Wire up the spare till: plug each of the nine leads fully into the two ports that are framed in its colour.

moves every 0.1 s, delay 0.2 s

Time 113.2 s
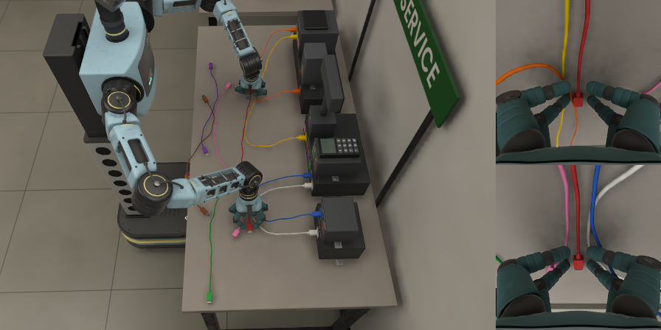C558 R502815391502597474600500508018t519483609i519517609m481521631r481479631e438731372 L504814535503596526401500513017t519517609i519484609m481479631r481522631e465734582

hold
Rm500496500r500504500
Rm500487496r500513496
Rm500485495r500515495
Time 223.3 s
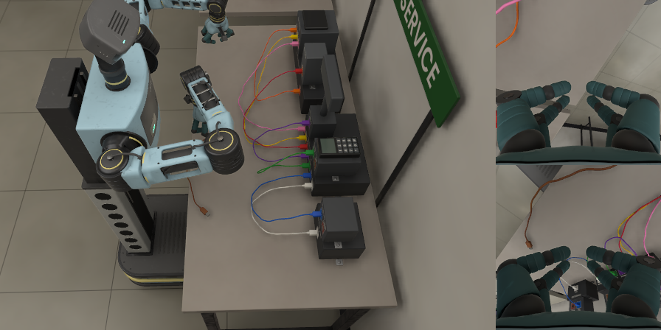C558 R469775454520596483565499576018t519483609i519517609m481521631r481479631e485712392 L467775569490597523409500460017t519517609i519484609m481479631r481521631e398730568

hold
R499500499500500501500
R499500499
B500499500
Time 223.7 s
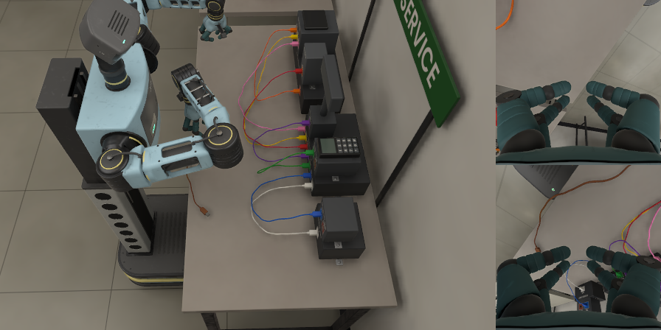C558 R464775455520596482568499573018t519483609i519517609m481521631r481479631e484712395 L466775572489597523410500456017t519517609i519484609m481479631r481521631e396730568

B499493500
B497480500
B494465499
B492452499
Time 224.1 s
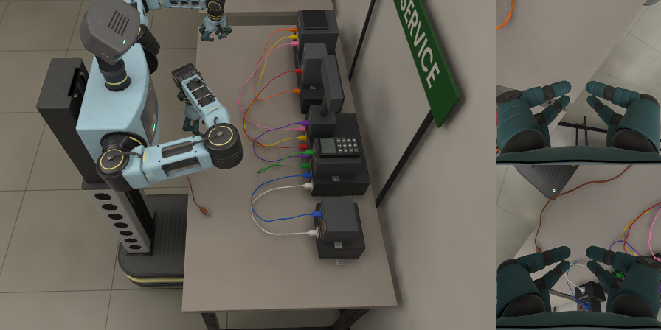C558 R464775455519597482568500573018t519483609i519517609m481521631r481479631e484712395 L466775572489597523410500456017t519517609i519484609m481479631r481521631e396730567

B491443499
B491437500
B491436500
B491440500
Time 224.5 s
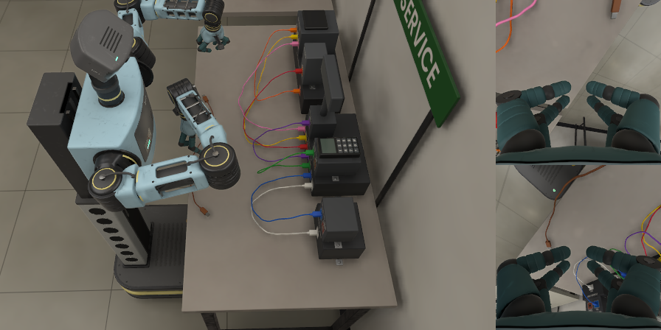C558 R461775433519597483568500573018t519483609i519517609m481521631r481479631e481712370 L463774549489597524410500457017t519517609i519484609m481479631r481521631e394730543

B491447499
B493457499
B495469500
B498484500
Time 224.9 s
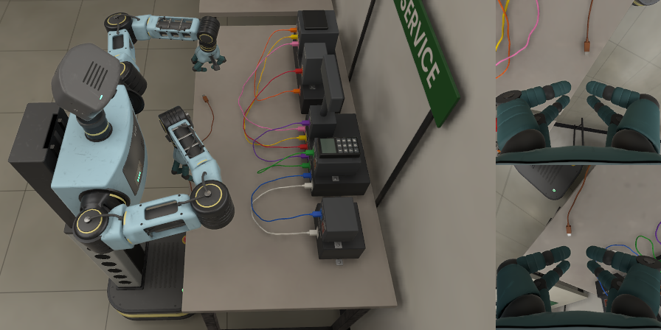C558 R458775409519597482568500573018t519483609i519517609m481521631r481479631e478712348 L461775526489596524410500457017t519517609i519484609m481479631r481521631e391730520

hold
hold
L499502503
hold
